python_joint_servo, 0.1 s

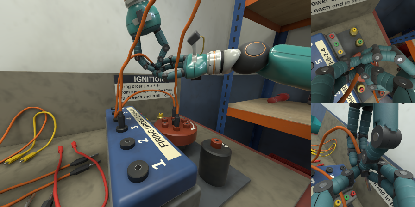R joints 52 53 -31 108 93 -25 31, 559 -42 1098, 49 87 -9, 74 -36 58, 10, tips 0 -13 145, 12 14 146, -12 14 146. L joints 115 43 -77 86 -84 69 -26, 552 -32 1114, 34 -31 -89, -16 -95 27, 4, tips 0 10 143, 12 -11 146, -12 -12 145. Torso joints 470. Base. Head -4 13. Camera 201 -7 1071, 97 -7 -23, -7 -100 0
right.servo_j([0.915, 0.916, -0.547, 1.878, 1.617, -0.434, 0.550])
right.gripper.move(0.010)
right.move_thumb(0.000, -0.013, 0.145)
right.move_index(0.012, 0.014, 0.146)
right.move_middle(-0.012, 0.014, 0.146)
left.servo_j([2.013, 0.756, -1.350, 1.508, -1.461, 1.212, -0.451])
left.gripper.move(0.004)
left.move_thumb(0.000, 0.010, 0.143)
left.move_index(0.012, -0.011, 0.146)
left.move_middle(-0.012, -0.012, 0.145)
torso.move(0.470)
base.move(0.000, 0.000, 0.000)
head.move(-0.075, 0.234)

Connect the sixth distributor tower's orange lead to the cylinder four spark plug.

right.servo_j([0.916, 0.916, -0.547, 1.878, 1.619, -0.436, 0.549])
right.gripper.move(0.000)
right.move_thumb(0.000, -0.012, 0.145)
right.move_index(0.012, 0.013, 0.146)
right.move_middle(-0.012, 0.014, 0.145)
left.servo_j([2.013, 0.755, -1.350, 1.508, -1.462, 1.211, -0.452])
left.gripper.move(0.000)
left.move_thumb(0.000, -0.009, 0.134)
left.move_index(0.012, 0.009, 0.136)
left.move_middle(-0.012, 0.002, 0.139)
